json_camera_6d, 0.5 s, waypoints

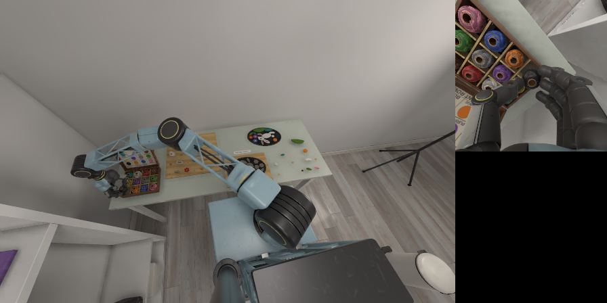R -651 220 925, 1 55 83, -62 65 -43, 30, tips 0 -26 176, 30 22 178, 0 27 179, -30 22 178. Base. Head -12 57. Camera 987, 0 -54 -84
{"arm": {"position": [-0.651, 0.220, 0.925], "rotation": [0.782, 0.517, -0.348, -0.624, 0.655, -0.427], "gripper": 0.030, "thumb": [0.000, -0.026, 0.176], "index": [0.030, 0.022, 0.178], "middle": [0.000, 0.027, 0.179], "ring": [-0.030, 0.022, 0.178]}, "base": [0.000, 0.000, 0.000], "head": [-0.204, 0.998]}

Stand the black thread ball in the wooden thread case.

{"arm": {"position": [-0.652, 0.222, 0.930], "rotation": [0.782, 0.523, -0.340, -0.624, 0.654, -0.429], "gripper": 0.015, "thumb": [0.000, -0.021, 0.174], "index": [0.030, 0.022, 0.178], "middle": [0.000, 0.021, 0.177], "ring": [-0.030, 0.022, 0.178]}, "base": [0.000, 0.000, 0.000], "head": [-0.204, 0.998]}
